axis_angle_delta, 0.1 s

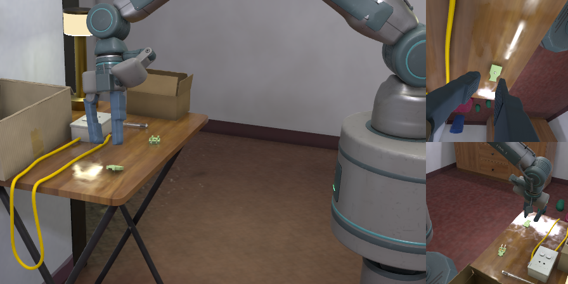R 624 265 70, -20 32 -93, -98 -5 19, 31. Camera 105 1354 505, 25 -91 -34, -96 -28 4

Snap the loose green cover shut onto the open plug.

position: -0.2 0.1 -0.5
